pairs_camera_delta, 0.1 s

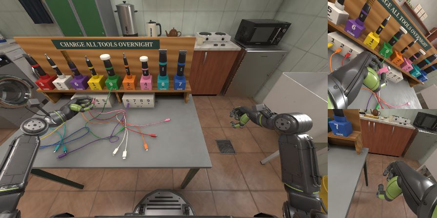R 338 59 558, -43 50 76, 28 -73 63, 17, tips 17 25 107, 17 69 107, 6 44 74, -10 40 66, -21 39 60. L -349 -31 557, 89 -11 44, 40 65 -64, 6, tips 19 -32 107, 18 -60 109, 7 -46 61, -10 -44 55, -23 -42 50. Base. Head 0 46. Camera 556, 0 -70 -72

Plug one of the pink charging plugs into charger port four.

R: position x=+0 y=+0 z=+0 rotation rx=+0.0 ry=+0.0 rz=+0.0 grip=+1 thumb thumb_x=+0 thumb_y=+0 thumb_z=+0 index index_x=+0 index_y=+0 index_z=+0 middle middle_x=+0 middle_y=+0 middle_z=-1 ring ring_x=+0 ring_y=+0 ring_z=+0 little little_x=+0 little_y=+0 little_z=-1 | L: position x=-21 y=+8 z=+9 rotation rx=-1.6 ry=-8.4 rz=-3.6 grip=-6 thumb thumb_x=+0 thumb_y=-10 thumb_z=-6 index index_x=+2 index_y=+13 index_z=-8 middle middle_x=+0 middle_y=+0 middle_z=+2 ring ring_x=+0 ring_y=+0 ring_z=+1 little little_x=+1 little_y=+0 little_z=+1 | base forward=+0 left=+0 turn_left=+0.0 | head pan=-0.1 tilt=-0.1
